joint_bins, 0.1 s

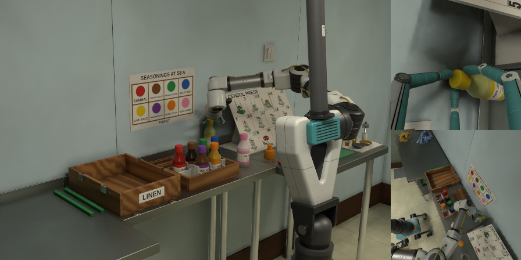R joints 113 32 -110 80 -136 77 92, 848 -290 965, 71 -50 -50, -41 29 -87, 24, tips 0 -12 200, 19 9 201, -20 9 201. Torso joints 248. Base. Camera -880 1228 1555, 74 -61 -27, -64 -77 1

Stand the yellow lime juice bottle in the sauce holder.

131 129 129 128 130 129 125 13 128 128 128 128 128 128 128 128 128 128 128 128 128
